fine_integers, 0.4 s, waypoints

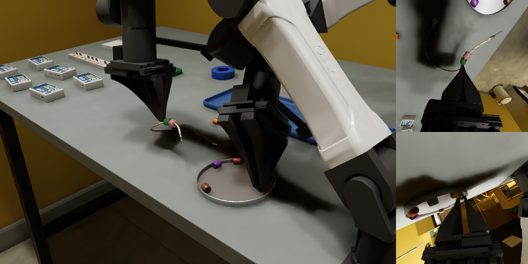R 250 266 19, -27 68 -68, -95 -11 28, 11. L 455 265 72, -6 15 -99, -16 97 16, 0. Camera -32 698 358, 61 -65 -45, -75 -66 -5
24997,26568,1905,-18530,18597,10547,1098,45463,26541,7166,2581,-30775,-2381,0

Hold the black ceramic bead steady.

25008,26547,1905,-18518,18577,10555,866,45459,26529,7176,2559,-30783,-2378,0
